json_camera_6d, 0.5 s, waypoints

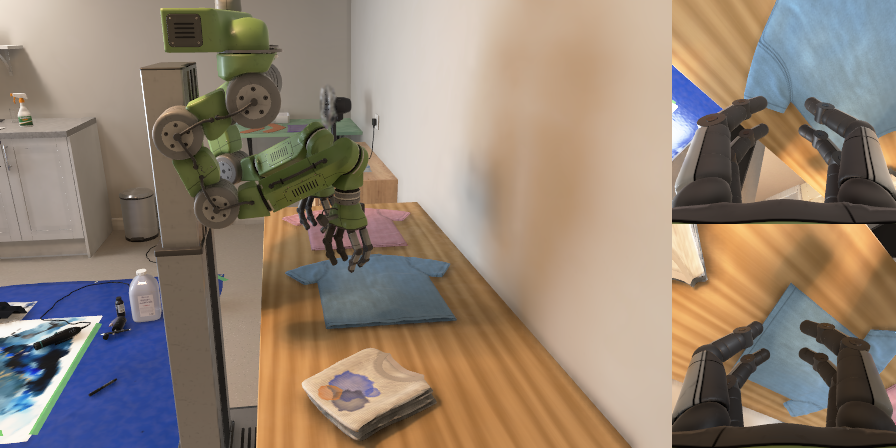R 27 88 1278, 1 94 33, -70 -24 68, 40, tips 18 -31 147, 18 26 147, -18 26 147, -18 -26 147. L -50 3 1543, 1 94 34, 84 17 -51, 41, tips 18 30 147, 18 -27 147, -18 -27 147, -18 27 147. Base. Camera 688, -1 -94 -34
{"right": {"position": [0.027, 0.088, 1.278], "rotation": [-0.718, 0.237, -0.654, -0.696, -0.236, 0.678], "gripper": 0.040, "thumb": [0.018, -0.031, 0.147], "index": [0.018, 0.026, 0.147], "middle": [-0.018, 0.026, 0.147], "ring": [-0.018, -0.026, 0.147]}, "left": {"position": [-0.050, 0.003, 1.543], "rotation": [0.536, -0.290, 0.793, 0.844, 0.170, -0.508], "gripper": 0.041, "thumb": [0.018, 0.030, 0.147], "index": [0.018, -0.027, 0.147], "middle": [-0.018, -0.027, 0.147], "ring": [-0.018, 0.027, 0.147]}, "base": [0.000, 0.000, 0.000]}

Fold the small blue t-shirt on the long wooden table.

{"right": {"position": [0.013, 0.114, 1.293], "rotation": [-0.496, 0.297, -0.816, -0.868, -0.162, 0.469], "gripper": 0.026, "thumb": [0.018, -0.025, 0.147], "index": [0.018, 0.025, 0.146], "middle": [-0.018, 0.025, 0.146], "ring": [-0.018, -0.025, 0.146]}, "left": {"position": [-0.073, 0.026, 1.551], "rotation": [0.174, -0.332, 0.927, 0.985, 0.051, -0.166], "gripper": 0.024, "thumb": [0.018, 0.025, 0.147], "index": [0.018, -0.024, 0.146], "middle": [-0.018, -0.024, 0.146], "ring": [-0.018, 0.024, 0.146]}, "base": [0.000, 0.000, 0.000]}
